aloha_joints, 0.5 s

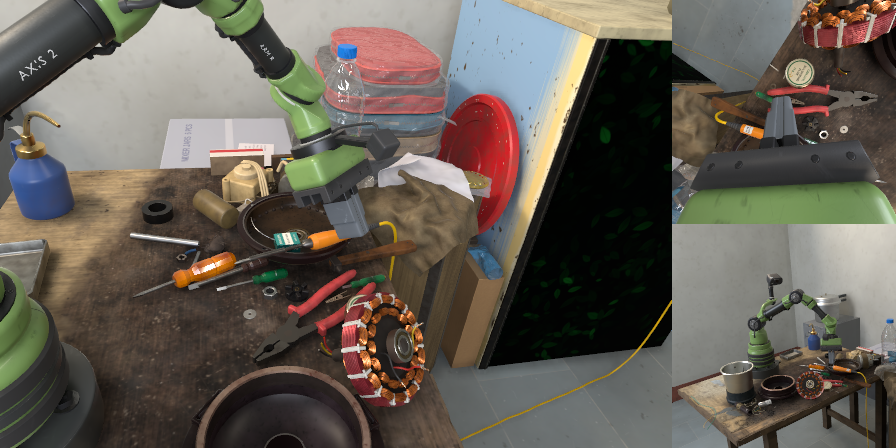R joints 9 55 83 -58 54 -81, 374 -148 116, 0 -50 -86, -100 0 0, 0. Camera -67 -388 455, 71 42 -56, 55 -83 7
[0.156, 0.962, 1.447, -1.009, 0.936, -1.410, 0.00]

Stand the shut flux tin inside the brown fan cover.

[0.248, 1.044, 1.376, -0.879, 0.915, -1.441, 0.56]
